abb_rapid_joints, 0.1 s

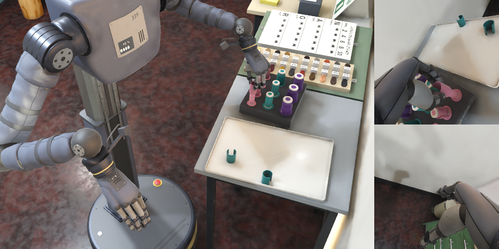R joints -10 40 5 136 31 -84 25, 405 -304 283, 0 0 -100, 100 0 0, 96, tips 15 -12 123, 21 106 124, 4 106 125, -13 107 122, -28 104 102. L joints -46 31 34 115 66 -51 -36, 277 443 150, 2 0 -100, -97 25 -2, 19, tips 15 -28 124, 24 -62 125, 6 -62 125, -10 -42 57, -22 -41 51. Torso joints 916. Base. Camera 946 -647 1234, -48 50 -72, 74 67 -3
T_ROB_R: MoveAbsJ [-10.1,40.5,5.1,136.4,30.6,-84.2,25.2], vmax, fine, tool0;
T_ROB_R: g_MoveTo 96.0;
T_ROB_R: Set_thumb [14.9,-12.0,123.1];
T_ROB_R: Set_index [21.1,105.6,124.2];
T_ROB_R: Set_middle [3.9,106.3,125.3];
T_ROB_R: Set_ring [-12.5,106.7,121.6];
T_ROB_R: Set_little [-28.2,104.3,102.2];
T_ROB_L: MoveAbsJ [-46.2,30.7,34.0,115.1,65.7,-51.0,-35.9], vmax, fine, tool0;
T_ROB_L: g_MoveTo 18.9;
T_ROB_L: Set_thumb [14.9,-28.3,123.8];
T_ROB_L: Set_index [23.9,-62.1,125.3];
T_ROB_L: Set_middle [6.2,-62.4,125.0];
T_ROB_L: Set_ring [-10.3,-42.2,56.6];
T_ROB_L: Set_little [-21.6,-41.4,51.1];
Set_torso [916.1];
Set_base [0.0,0.0,0.0];

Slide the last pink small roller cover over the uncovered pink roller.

T_ROB_R: MoveAbsJ [-9.7,40.5,4.7,136.3,30.4,-84.4,25.3], vmax, fine, tool0;
T_ROB_L: MoveAbsJ [-44.9,30.3,31.9,112.1,65.6,-49.3,-38.0], vmax, fine, tool0;
T_ROB_L: g_MoveTo 4.2;
T_ROB_L: Set_thumb [18.0,-57.1,112.4];
T_ROB_L: Set_index [20.9,-46.5,120.0];
T_ROB_L: Set_middle [5.7,-47.7,118.8];
T_ROB_L: Set_ring [-10.5,-42.4,56.5];
T_ROB_L: Set_little [-21.2,-41.4,50.9];
